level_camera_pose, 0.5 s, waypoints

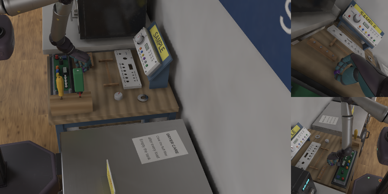R -272 1187 1600, 0 100 0, 98 0 21, 9, tips 15 35 125, 24 60 125, 7 59 126, -10 40 66, -21 39 59. Base. Camera 1209, 3 65 76, 100 -5 0
R432797650500600500598500521009t500500500i500500500m500500500r500500500l500500500 B500500500

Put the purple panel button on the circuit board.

R432797650500600500598500521000t500506498i499498500m499496499r500500497l500500498
